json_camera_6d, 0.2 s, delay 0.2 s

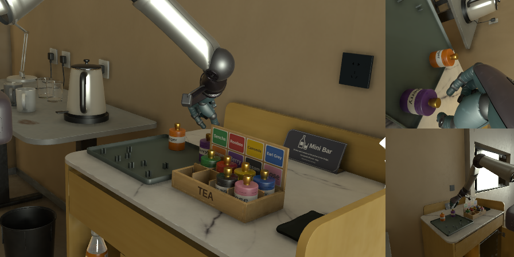R 44 -5 1256, 34 77 54, -66 -22 72, 19, tips 15 23 124, 15 70 125, 6 43 74, -9 40 66, -21 39 59. Base. Camera 417, 5 -97 -25
{"arm": {"position": [0.044, -0.005, 1.256], "rotation": [-0.673, 0.599, -0.433, -0.659, -0.220, 0.719], "gripper": 0.019, "thumb": [0.015, 0.023, 0.124], "index": [0.015, 0.070, 0.125], "middle": [0.006, 0.043, 0.074], "ring": [-0.009, 0.040, 0.066], "little": [-0.021, 0.039, 0.059]}, "base": [0.000, 0.000, 0.000]}

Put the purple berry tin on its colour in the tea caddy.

{"arm": {"position": [0.044, 0.019, 1.261], "rotation": [-0.673, 0.599, -0.433, -0.659, -0.220, 0.719], "gripper": 0.011, "thumb": [0.015, 0.028, 0.124], "index": [0.015, 0.064, 0.125], "middle": [0.006, 0.043, 0.074], "ring": [-0.009, 0.040, 0.066], "little": [-0.020, 0.039, 0.059]}, "base": [0.000, 0.000, 0.000]}
